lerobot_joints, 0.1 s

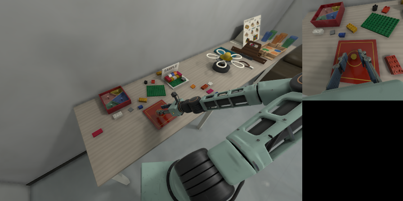R joints 68 61 52 134 7 -5 85, 458 35 65, 44 52 -73, 77 -64 1, 42. Torso joints 374. Base. Head -3 50. Camera -4 131 726, 64 -3 -77, -5 -100 0
{"j1.pos": 68.4, "j2.pos": 61.2, "j3.pos": 51.9, "j4.pos": 134.2, "j5.pos": 6.8, "j6.pos": -4.8, "j7.pos": 85.1, "grip.pos": 31, "t1.pos": 374.5, "forward.pos": 0.0, "left.pos": 0.0, "turn_left.pos": 0.0, "pan.pos": -2.9, "tilt.pos": 50.4}

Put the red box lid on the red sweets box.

{"j1.pos": 68.2, "j2.pos": 61.6, "j3.pos": 51.5, "j4.pos": 134.1, "j5.pos": 6.7, "j6.pos": -5.1, "j7.pos": 85.0, "grip.pos": 31, "t1.pos": 374.4, "forward.pos": 0.0, "left.pos": 0.0, "turn_left.pos": 0.0, "pan.pos": -2.9, "tilt.pos": 50.4}
